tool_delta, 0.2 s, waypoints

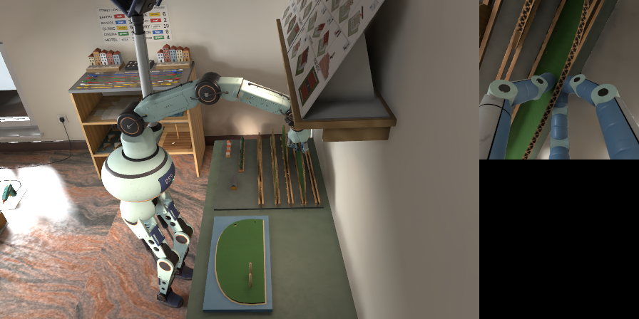R 221 915 1373, 15 93 32, 99 -13 -8, 1, tips 0 -13 146, 5 4 146, -5 4 146. Base. Camera 1909, -3 57 82, 100 6 0

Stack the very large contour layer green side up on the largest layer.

R501501496500500500528t500526484i470482472m530482472
